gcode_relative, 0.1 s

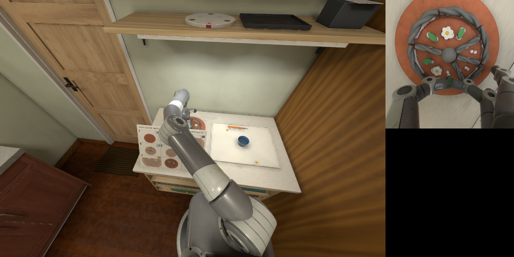R 691 301 905, -5 -1 -100, -97 -25 5, 5, tips 0 -16 158, 30 100 173, 0 12 161, -30 99 173. Base. Camera 16 164 1703, 63 6 -77, 10 -100 0

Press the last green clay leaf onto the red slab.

G91 G1 X0.6 Y0.4 Z-4.2 A0.0 B0.0 C0.4 S0.0
